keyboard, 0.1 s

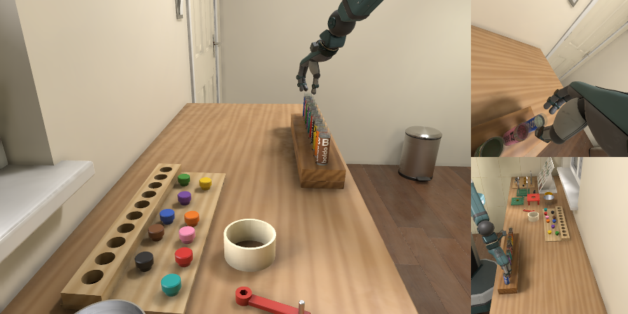R 239 247 1162, 0 100 0, -43 0 90, 38, tips 15 21 125, 24 73 125, 6 73 126. Base. Camera 394, -1 39 92, 100 1 0

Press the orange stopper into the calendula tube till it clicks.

> a9 r2 s17 q1 x1
